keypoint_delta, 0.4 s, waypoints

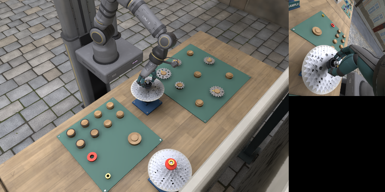R 23 742 704, 6 99 10, -86 11 -49, 37, tips 12 14 104, 18 64 105, 3 64 105. Base. Camera 892, 1 77 64, 100 -1 0

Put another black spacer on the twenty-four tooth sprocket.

R510512506478507486485497491t500503500i499499500m500498499 B500500500
